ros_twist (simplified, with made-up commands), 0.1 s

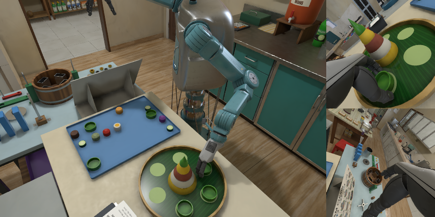R 504 35 479, 0 0 -100, 100 0 0, 96, tips 15 -12 123, 21 106 124, 4 106 125. L 55 611 27, 1 1 -100, -58 -82 -1, 61, tips 15 -9 125, 21 -84 125, 4 -85 126. Base. Camera 240 1146 813, -2 -76 -65, -100 3 0

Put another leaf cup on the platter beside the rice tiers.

right_twist: {linear: {x: 0.000, y: 0.000, z: 0.000}, angular: {x: 0.00, y: 0.00, z: 0.00}}
right_gripper: {position: 0.096}
right_thumb: {thumb_x: 0.000, thumb_y: 0.000, thumb_z: 0.000}
right_index: {index_x: 0.000, index_y: 0.000, index_z: 0.000}
right_middle: {middle_x: 0.000, middle_y: 0.000, middle_z: 0.000}
left_twist: {linear: {x: 0.001, y: -0.001, z: 0.027}, angular: {x: 0.00, y: 0.00, z: 0.00}}
left_gripper: {position: 0.063}
left_thumb: {thumb_x: 0.000, thumb_y: 0.000, thumb_z: 0.000}
left_index: {index_x: 0.000, index_y: 0.000, index_z: 0.000}
left_middle: {middle_x: 0.000, middle_y: 0.000, middle_z: 0.000}
cmd_vel: {linear: {x: 0.000, y: 0.000}, angular: {z: 0.00}}
